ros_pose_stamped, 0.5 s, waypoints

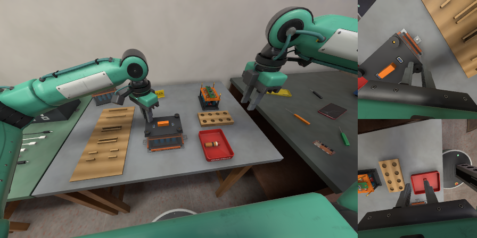R 429 -298 205, 0 0 -100, -100 0 0, 31. L 501 63 117, 0 1 -100, 75 67 0, 20. Base. Head -8 45. Camera 135 -13 457, 70 -10 -70, -14 -99 0
right_pose: {position: {x: 0.4285, y: -0.2980, z: 0.2045}, orientation: {x: 0.709, y: -0.706, z: -0.001, w: 0.002}}
right_gripper: {position: 0.0311}
left_pose: {position: {x: 0.5010, y: 0.0629, z: 0.1170}, orientation: {x: -0.408, y: -0.913, z: -0.003, w: 0.001}}
left_gripper: {position: 0.0196}
base: {forward: 0.0000, left: 0.0000, turn_left: 0.000}
head: {pan: -0.144, tilt: 0.779}

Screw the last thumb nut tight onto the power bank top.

right_pose: {position: {x: 0.4294, y: -0.2980, z: 0.2044}, orientation: {x: 0.706, y: -0.708, z: -0.002, w: -0.002}}
left_pose: {position: {x: 0.5017, y: 0.0631, z: 0.1169}, orientation: {x: -0.457, y: -0.889, z: -0.005, w: -0.002}}
left_gripper: {position: 0.0296}
base: {forward: 0.0002, left: 0.0001, turn_left: 0.000}
head: {pan: -0.142, tilt: 0.779}
